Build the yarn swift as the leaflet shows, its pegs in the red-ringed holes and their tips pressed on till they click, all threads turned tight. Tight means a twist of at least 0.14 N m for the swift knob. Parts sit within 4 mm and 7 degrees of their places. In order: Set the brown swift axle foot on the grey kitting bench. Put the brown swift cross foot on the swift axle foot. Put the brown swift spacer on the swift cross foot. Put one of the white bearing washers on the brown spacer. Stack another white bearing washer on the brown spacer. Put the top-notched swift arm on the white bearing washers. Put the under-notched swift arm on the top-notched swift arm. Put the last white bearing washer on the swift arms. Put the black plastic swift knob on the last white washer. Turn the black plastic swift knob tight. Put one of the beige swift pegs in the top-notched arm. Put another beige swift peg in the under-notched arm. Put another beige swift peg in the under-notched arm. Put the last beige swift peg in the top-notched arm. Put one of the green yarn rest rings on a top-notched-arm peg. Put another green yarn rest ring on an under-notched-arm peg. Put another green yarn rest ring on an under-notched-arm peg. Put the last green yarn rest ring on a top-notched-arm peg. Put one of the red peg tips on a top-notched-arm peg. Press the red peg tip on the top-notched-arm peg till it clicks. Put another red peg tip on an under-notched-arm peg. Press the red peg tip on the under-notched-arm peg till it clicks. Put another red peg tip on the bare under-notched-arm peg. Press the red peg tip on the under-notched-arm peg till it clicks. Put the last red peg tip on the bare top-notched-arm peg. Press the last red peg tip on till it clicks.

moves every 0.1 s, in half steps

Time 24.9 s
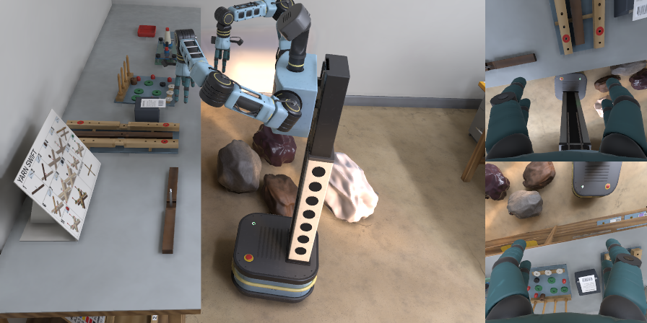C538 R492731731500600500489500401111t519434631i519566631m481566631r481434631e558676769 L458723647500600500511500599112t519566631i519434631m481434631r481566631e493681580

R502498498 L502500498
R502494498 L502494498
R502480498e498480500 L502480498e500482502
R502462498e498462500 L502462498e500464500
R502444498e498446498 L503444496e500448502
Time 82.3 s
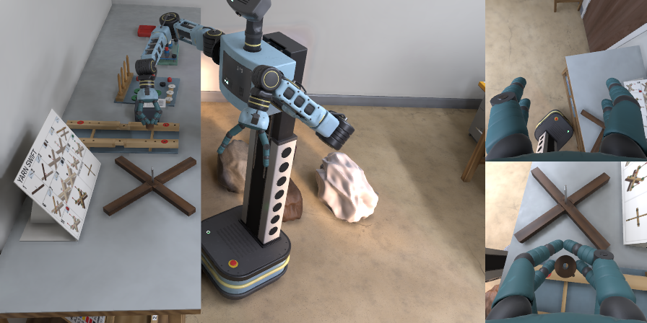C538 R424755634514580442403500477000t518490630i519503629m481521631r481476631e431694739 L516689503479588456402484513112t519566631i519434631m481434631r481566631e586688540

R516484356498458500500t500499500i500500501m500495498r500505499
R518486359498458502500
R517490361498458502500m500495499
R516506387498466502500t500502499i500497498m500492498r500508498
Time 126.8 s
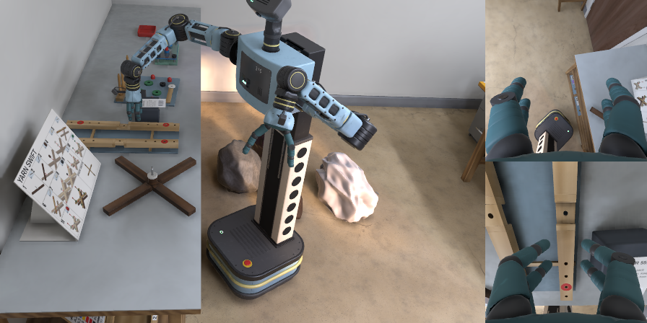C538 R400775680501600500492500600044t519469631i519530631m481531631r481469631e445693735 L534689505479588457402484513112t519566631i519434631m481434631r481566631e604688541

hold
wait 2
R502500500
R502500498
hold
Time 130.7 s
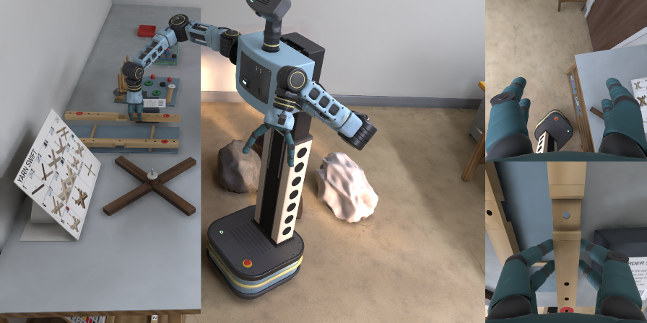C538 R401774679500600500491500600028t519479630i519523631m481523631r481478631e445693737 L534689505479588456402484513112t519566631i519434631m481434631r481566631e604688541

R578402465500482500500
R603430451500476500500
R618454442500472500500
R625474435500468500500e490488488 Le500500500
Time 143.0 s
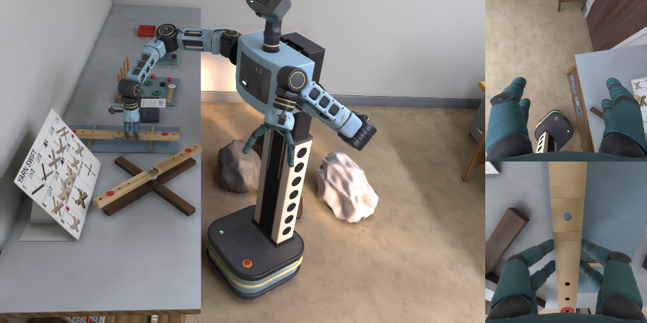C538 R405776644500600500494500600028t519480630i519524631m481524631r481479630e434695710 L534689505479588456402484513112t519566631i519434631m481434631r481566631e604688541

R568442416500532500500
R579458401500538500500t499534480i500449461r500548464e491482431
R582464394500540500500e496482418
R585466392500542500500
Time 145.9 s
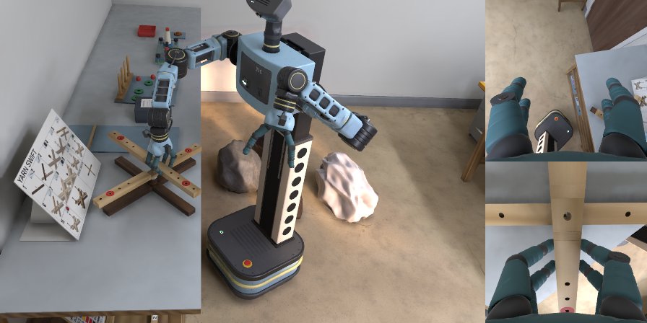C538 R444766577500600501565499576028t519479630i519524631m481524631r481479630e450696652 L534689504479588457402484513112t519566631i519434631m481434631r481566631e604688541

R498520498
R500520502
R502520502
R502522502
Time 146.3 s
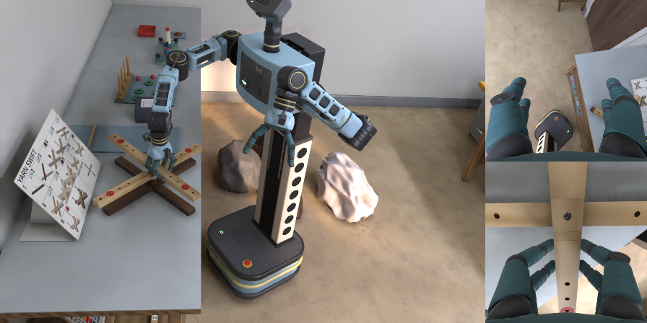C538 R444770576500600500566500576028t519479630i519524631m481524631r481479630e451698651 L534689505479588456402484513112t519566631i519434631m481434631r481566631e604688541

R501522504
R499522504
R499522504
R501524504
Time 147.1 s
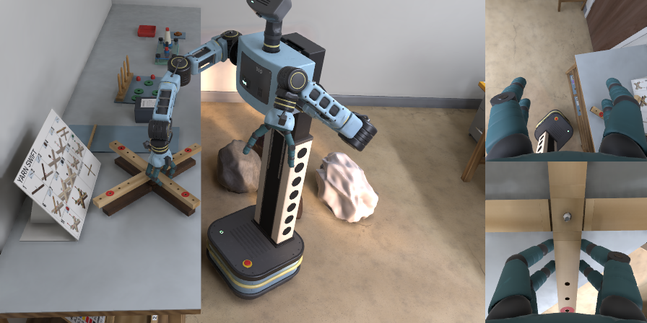C538 R444778576500600500566500576028t519479630i519524631m481524631r481479630e453702650 L534689505479588457402484513112t519566631i519434631m481434631r481566631e604688541

hold
hold
hold
R502500502500500500500t500518493i500469486m500468486r500529487
Rt500499500i500499500m500499500r500499500
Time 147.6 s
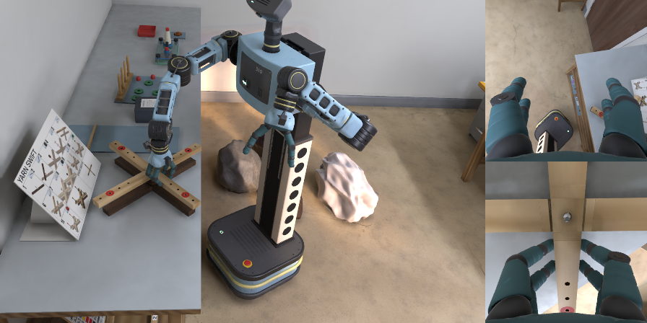C538 R444778576500600500565500576029t519479630i519524631m481524631r481479631e453703650 L534689505479588457402484513112t519566631i519434631m481434631r481566631e604688541

Rt500498500i500502500m500502500r500498500
R499498504t500496500i500504500m500504500r500496500
Rt500491500i500509500m500509500r500491500
Rt500489500i500510500m500510500r500489500
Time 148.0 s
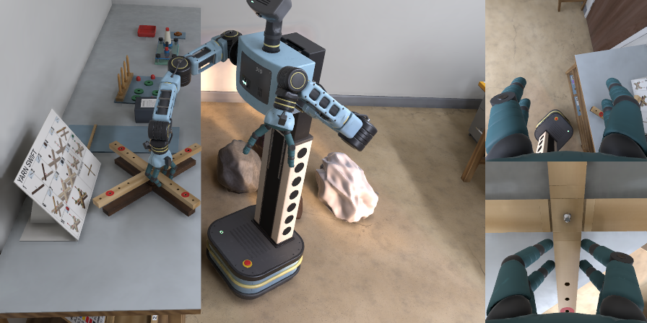C538 R444778576500600501565500576042t519472630i519530631m481530631r481472631e454703650 L534689505479588457402484513112t519566631i519434631m481434631r481566631e604688541

Rt499493501i500505500m500505500r500492500
Rr500497500
Ri500499500
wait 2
R502480502
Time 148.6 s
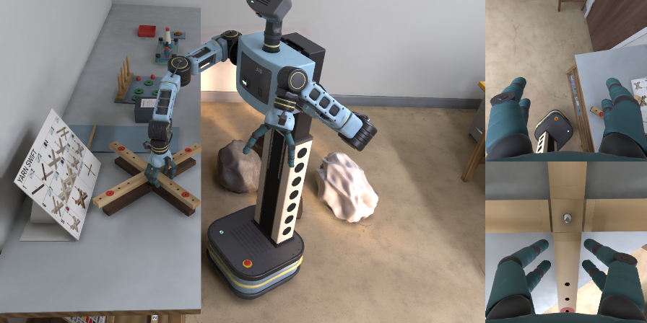C538 R444778576500600501566500576050t518467631i519534631m481534631r481467631e453703650 L534689505479588457402484513112t519566631i519434631m481434631r481566631e604688541

R502464502
R502454502
R501456504
R501468504
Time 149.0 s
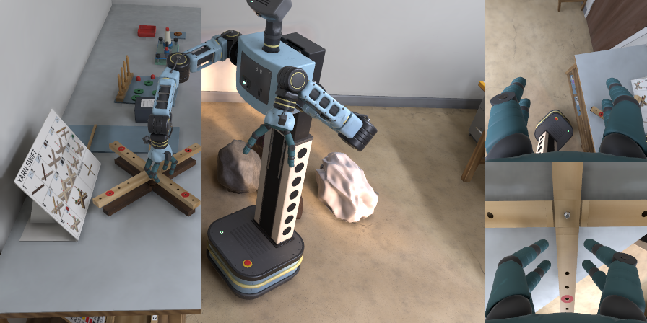C538 R444771576500600500565500576050t518467631i519533631m481534631r481467631e452699651 L534689505479588457402484513112t519566631i519434631m481434631r481566631e604688541

hold
hold
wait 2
Rt500498500i500501500m500501500r500498500
Rt500490502i500509502m500509502r500490502
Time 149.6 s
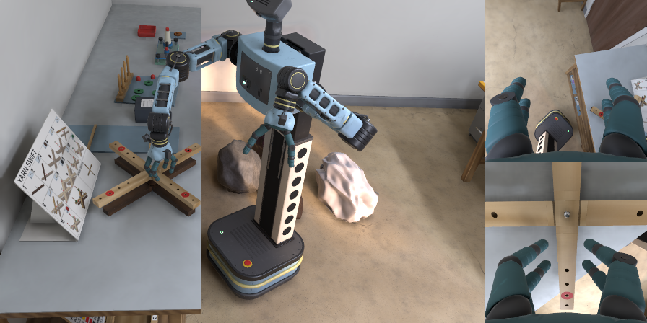C538 R444770576500600500566500576051t518466631i519534631m481534631r481467631e452698651 L534689505479588457402484513112t519566631i519434631m481434631r481566631e604688541

Rt500479502i500521502m500521502r500478502
Rt500474500i500529500m500529500r500471500
Rt500476497i500525498m500525498r500475498
Rt500485498i500516498r500484498
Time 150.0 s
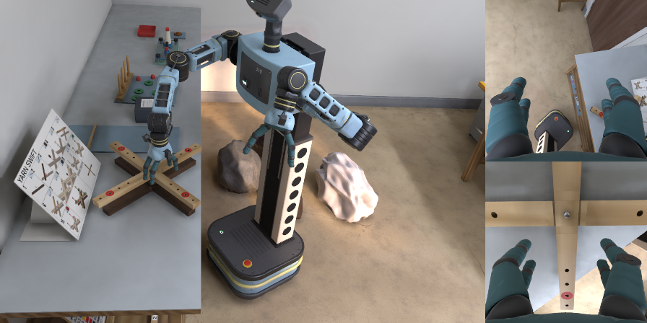C538 R444770576500600500566500576106t518438632i519561632m481561632r481439632e452698651 L534689505479588457402484513112t519566631i519434631m481434631r481566631e604688541

hold
hold
hold
R498482518t500512500i500489500m500488500r500512500
R497468536i500488500r500512500
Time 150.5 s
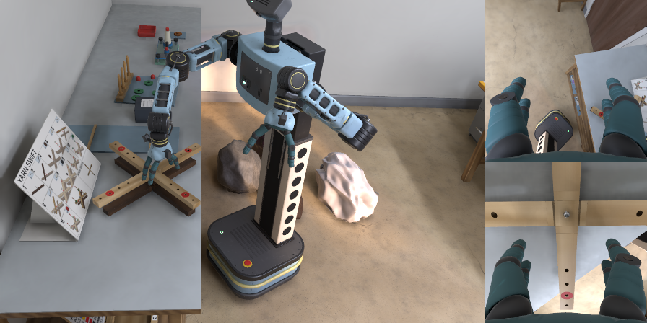C538 R444770577500600501566500576111t518436632i519564632m481564631r481436631e451698651 L534689505479588457402484513112t519566631i519434631m481434631r481566631e604688541

R494468572500498500500m500489500r500511500
R491480606t500509499i500490499m500490499r500510499e433464593
R488492630500496498500t500510499i500490499m500489498r500511499e432468615
R488496640500496498500t500511497i500489497m500489494r500511496
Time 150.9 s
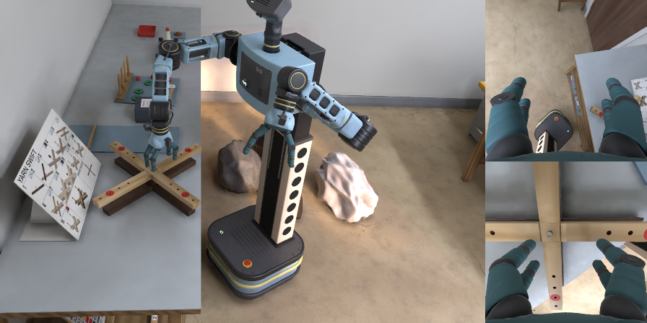C538 R442766591499600500565501576083t518450631i519550631m481549631r481450631e441692666 L534689505479588457402484513112t519566631i519434631m481434631r481566631e604688541

R490498645500496498500t500511489i500489490m500487487r500512489
R490500645502496498500t500517483i500485485m500483483r500517483
R490500645502496498500t500515484i500485483m500486485r500515484
R490500645502496498500t500511488i500487487m500489489r500512487
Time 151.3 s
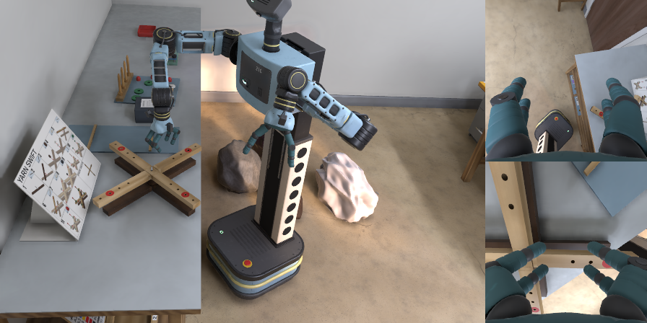C538 R440766614499600499563501578048t519469616i519534619m481531616r481468618e434689688 L534689505479588457402484513112t519566631i519434631m481434631r481566631e604688541

R490500645502496498500t499508493i500491491m500491493r500508492
R488500644502494498500t500507496i500492494m500493496r500507495
R488500644i500491496m500492496r500508496
R488500644502496498500t500502499i500499498m500499499r500502499
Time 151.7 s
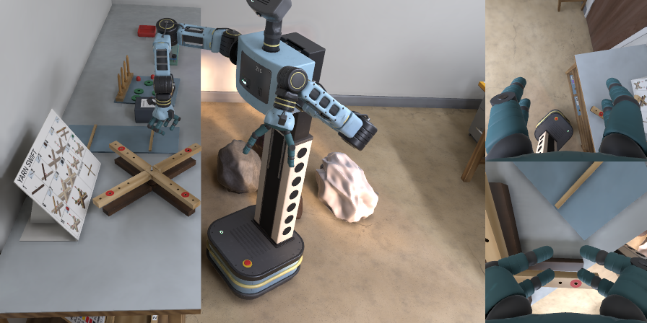C538 R438766637499600500561501579029t518478609i519523610m481522609r481477609e435689711 L534689505479588457402484513112t519566631i519434631m481434631r481566631e604688541

R488500642502496498500t500503499i500496498m500496498r500504498
R490500643502496498500t501500500i500501500m500501500r500499500
R490502645502496500500t500500501
R490502645502496500500t500499501i500500501m500501501r500499501
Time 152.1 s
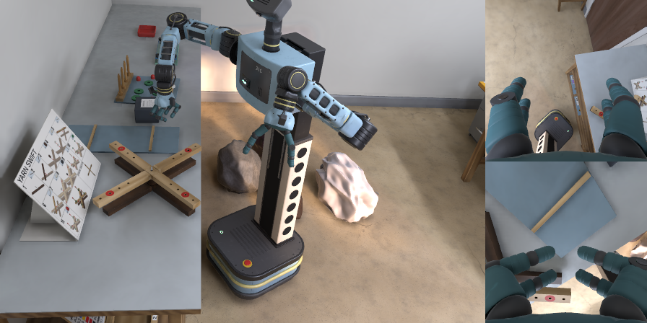C538 R436766661500600499559501581026t519479609i519521609m481521608r481479608e444691735 L534689505479588457402484513112t519566631i519434631m481434631r481566631e604688541

R488502644502496500500m500501501
R488500642502496498500
R488500642502494498500e622528594
R490500645
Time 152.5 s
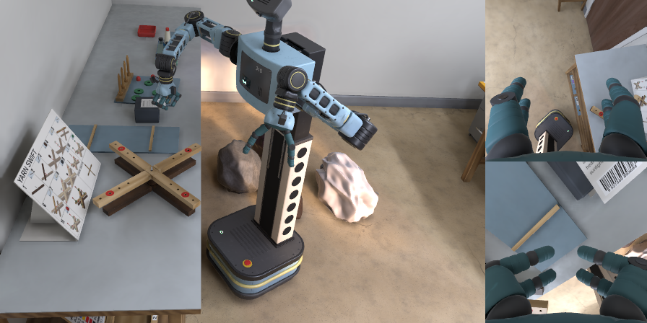C538 R434766684500600500557501582026t519479610i519521609m481522609r481478609e462694754 L534689505479588457402484513112t519566631i519434631m481434631r481566631e604688541

R490502643502496500500
R490502643502496500500
R490500645502496500500
R487500646502496500500e601512524
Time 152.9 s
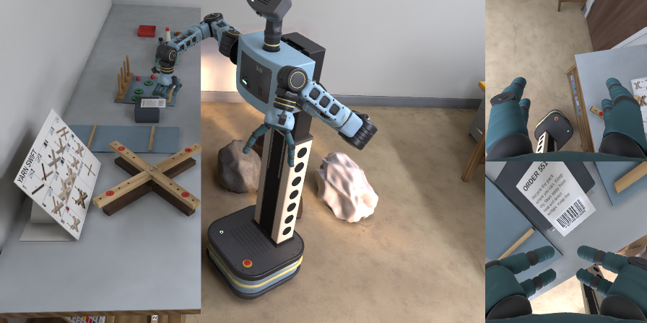C538 R432766707500600499555501583026t519479610i519521609m481522609r481478609e483698763 L534689505479588457402484513112t519566631i519434631m481434631r481566631e604688541

R488500644502496500500e594508519
R490500645502496500500e580510510
R490500645502496500500e568500507
R489500647502496500500e551502502
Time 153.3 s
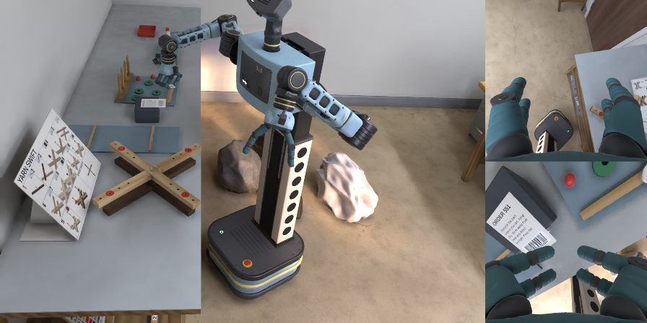C538 R430766730500600499553501585026t519479610i519521609m481522609r481478609e497700766 L534689505479588457402484513112t519566631i519434631m481434631r481566631e604688541

R489500647502496498500e540500502
R488500644502496500500e524496501
R488502644502496500500e512498500
R488504642502496500500e502498500
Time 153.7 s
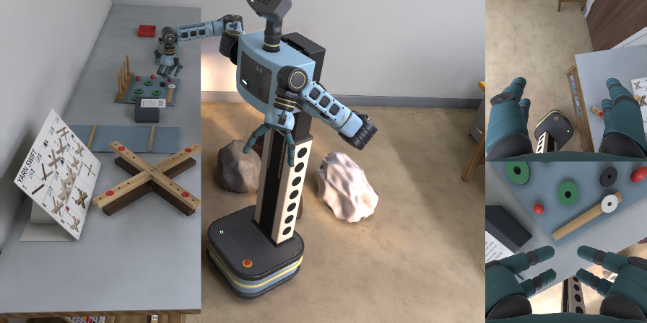C538 R428766754500600499551501586026t519479610i519521609m481522609r481478609e503700766 L534689505479588456402484513112t519566631i519434631m481434631r481566631e604688541

R488518640502496500500e490502500
R490536633502496500500e482508498
R490566610e472516497
R493590584504496501500e466520495
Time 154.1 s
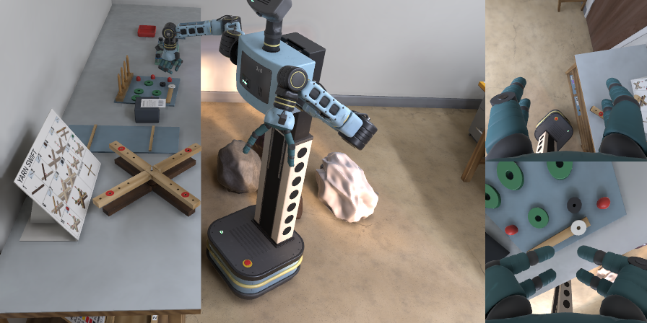C538 R426771775500600498550501587026t519479610i519521609m481522609r481478609e500701766 L534689505479588456402484514112t519566631i519434631m481434631r481566631e604688541

R496592552e466520495
R500578529e476520495
R502550513
hold
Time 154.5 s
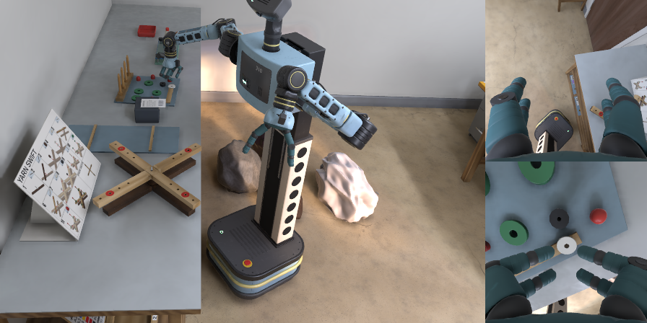C538 R425785782500600500548500588026t519479610i519521609m481522609r481478609e495704765 L534689505479588456402484513112t519566631i519434631m481434631r481566631e604688541

R502508502
hold
hold
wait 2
R502500498
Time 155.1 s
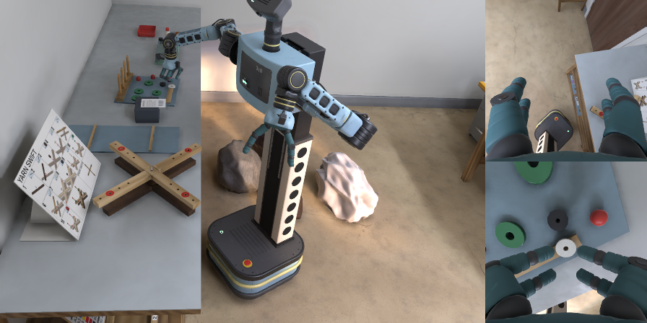C538 R425786782500600500548500588026t519479610i519521609m481522609r481478609e495704765 L534689505479588456402484513112t519566631i519434631m481434631r481566631e604688541

R503500496
hold
hold
hold
R500516502
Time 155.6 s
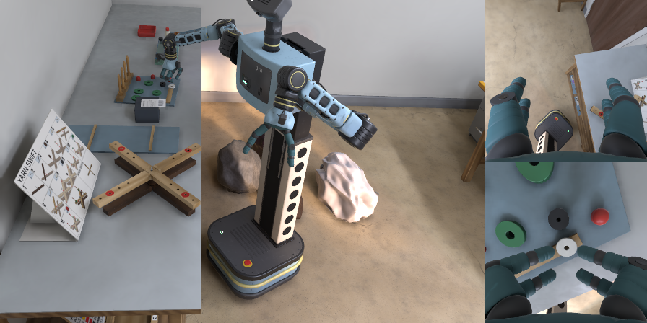C538 R426786782500600500548500588026t519479610i519521609m481522609r481478609e495704765 L534689505479588456402484513112t519566631i519434631m481434631r481566631e604688541

R500532502
R500544502
R502544502
R502538500
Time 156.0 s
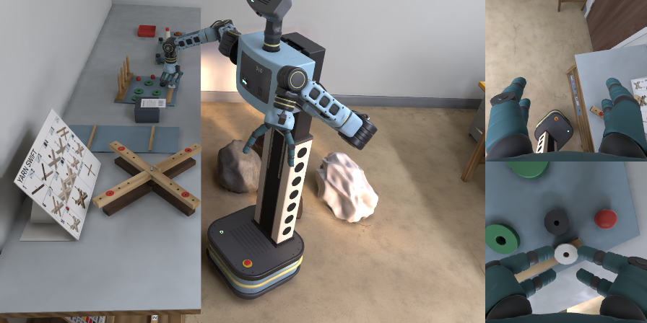C538 R425792782500600500548500588026t519479610i519521609m481522609r481478609e493706764 L534689505479588456402484513112t519566631i519434631m481434631r481566631e604688541

R502528500
R502516500
hold
hold
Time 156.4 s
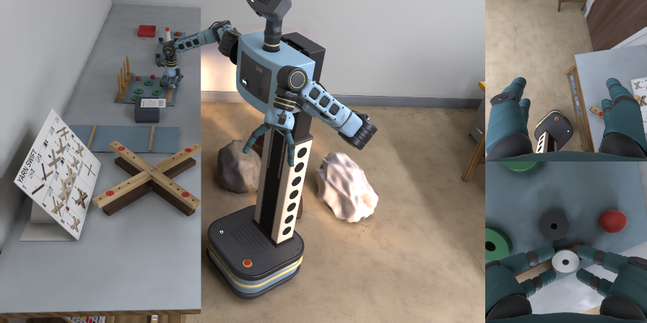C538 R426796782500600500548500588026t519479610i519521609m481522609r481478609e492707764 L534689505479588456402484513112t519566631i519434631m481434631r481566631e604688541

Rt500505500i500495500m500495500r500505500
hold
Rt500506500i500495500m500495500r500505500
Rt500506500i500495500m500495500r500505500
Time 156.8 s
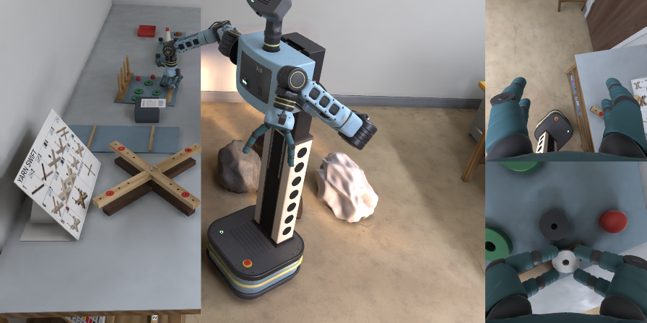C538 R426796782500600500548500588016t519484610i519517609m481517609r481483609e492707764 L534689505479588456402484513112t519566631i519434631m481434631r481566631e604688541

Rt500505500i500495500m500495500r500505500
Rt500506500i500495500m500495500r500505500
Rt500501499i500499499m500499499r500501499
Rt500503497i500497497m500496497r500503497
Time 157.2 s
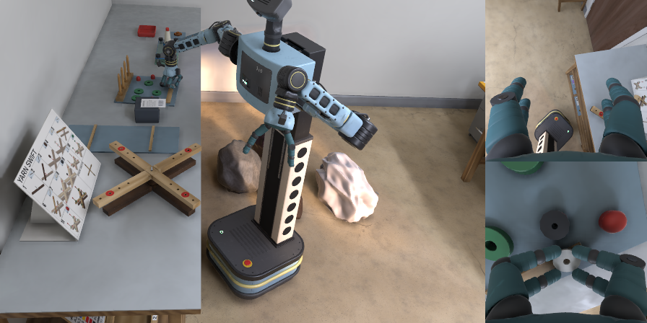C538 R426796782500600500548500588012t519487611i519515610m481516610r481485610e492707764 L534689505479588456402484513112t519566631i519434631m481434631r481566631e604688541

Rt500504496i500494495m500494495r500505496
hold
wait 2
R500490500
R500476500
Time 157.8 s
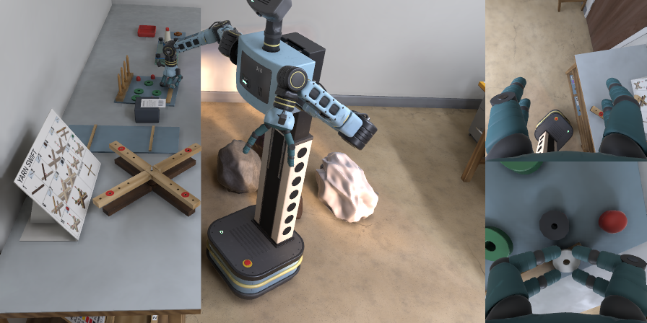C538 R426796782500600500548500588012t519487610i519515609m481516610r481485609e492707764 L534689505479588456402484513112t519566631i519434631m481434631r481566631e604688541

R501456496e520494504
R504438493
R503420472
R506412450498498500500
